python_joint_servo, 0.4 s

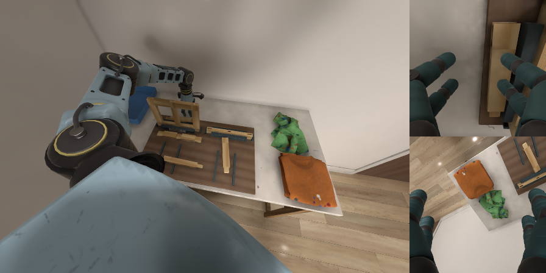R joints 163 17 -137 68 -25 109 122, 412 -157 616, 0 0 -100, 0 100 0, 112, tips 19 -66 131, 19 66 131, -19 66 131, -19 -66 131. L joints 85 62 -117 64 104 -61 30, 487 497 70, -1 -2 -100, -85 -53 2, 50, tips 19 34 131, 19 -33 131, -19 -33 131, -19 33 131. Torso joints 773. Base. Head 41 56. Camera 107 48 661, 42 36 -83, 65 -76 0
right.servo_j([2.852, 0.291, -2.384, 1.182, -0.433, 1.907, 2.130])
right.gripper.move(0.112)
right.move_thumb(0.019, -0.066, 0.131)
right.move_index(0.019, 0.066, 0.131)
right.move_middle(-0.019, 0.066, 0.131)
right.move_ring(-0.019, -0.066, 0.131)
left.servo_j([1.479, 1.084, -2.042, 1.113, 1.811, -1.066, 0.531])
left.gripper.move(0.050)
left.move_thumb(0.019, 0.034, 0.131)
left.move_index(0.019, -0.033, 0.131)
left.move_middle(-0.019, -0.033, 0.131)
left.move_ring(-0.019, 0.033, 0.131)
torso.move(0.773)
base.move(0.000, 0.000, 0.000)
head.move(0.710, 0.979)

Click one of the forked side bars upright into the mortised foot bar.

right.servo_j([2.851, 0.292, -2.384, 1.182, -0.434, 1.907, 2.129])
left.servo_j([1.372, 1.179, -1.980, 0.913, 1.916, -1.113, 0.218])
left.gripper.move(0.051)
left.move_thumb(0.019, 0.033, 0.131)
left.move_index(0.019, -0.034, 0.132)
left.move_middle(-0.019, -0.034, 0.132)
left.move_ring(-0.019, 0.034, 0.132)
head.move(0.707, 0.978)
